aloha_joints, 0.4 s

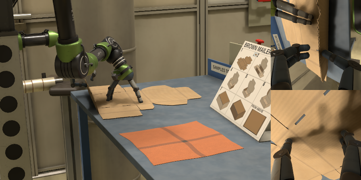R joints -51 2 96 -40 -99 -91, 379 34 16, 0 0 -100, -71 70 0, 126, tips 0 -75 146, 12 74 146, -12 74 146. L joints 1 -46 136 1 -88 -22, 270 188 67, 62 -24 -74, -69 27 -67, 28, tips 0 23 130, 12 -22 130, -12 -23 131. Torso joints 664. Base. Camera -243 -1759 536, 34 91 -25, 93 -36 -4
[0.014, -0.797, 2.371, 0.010, -1.541, -0.384, 0.22, 0.000, 0.023, 0.130, 0.012, -0.022, 0.130, -0.012, -0.023, 0.131, -0.885, 0.029, 1.673, -0.706, -1.729, -1.584, 1.00, 0.000, -0.075, 0.146, 0.012, 0.074, 0.146, -0.012, 0.074, 0.146, 0.664, 0.000, 0.000, 0.000]

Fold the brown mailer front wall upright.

[0.036, -0.834, 2.360, 0.011, -1.494, -0.406, 0.23, 0.000, 0.024, 0.130, 0.012, -0.022, 0.130, -0.012, -0.022, 0.131, -0.894, 0.028, 1.652, -0.719, -1.723, -1.571, 0.93, 0.000, -0.072, 0.146, 0.012, 0.073, 0.147, -0.012, 0.067, 0.149, 0.663, 0.000, 0.000, 0.000]
